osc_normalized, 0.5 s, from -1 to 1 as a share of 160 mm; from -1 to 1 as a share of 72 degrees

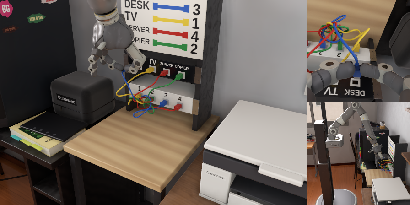R 597 -195 200, 39 6 -92, -14 99 1, 6, tips 0 -18 159, 30 95 176, 0 12 160, -30 96 176. Camera -58 -725 495, 76 49 -44, 54 -84 0

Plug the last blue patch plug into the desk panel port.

[0.153, 0.030, -0.073, -0.001, -0.019, -0.082, 1.00, 0.000, -0.007, 0.002, 0.000, -0.006, 0.006, 0.000, 0.023, 0.018, 0.000, -0.011, 0.005]
